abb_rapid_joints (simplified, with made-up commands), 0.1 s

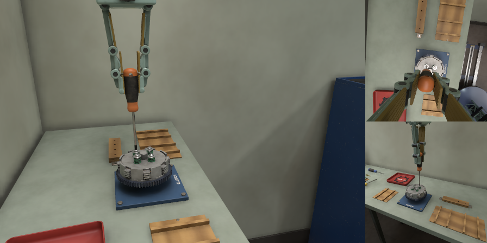R joints 1 34 95 0 50 50, 824 -17 268, 0 0 -100, -78 -63 0, 31. Torso joints 153. Base. Camera 429 524 395, 42 -85 -32, -90 -44 0
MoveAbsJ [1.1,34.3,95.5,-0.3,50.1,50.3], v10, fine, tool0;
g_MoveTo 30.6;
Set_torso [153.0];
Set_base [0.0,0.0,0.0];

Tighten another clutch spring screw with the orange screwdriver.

MoveAbsJ [1.3,34.4,95.5,0.0,50.1,70.5], v20, fine, tool0;
g_MoveTo 21.3;
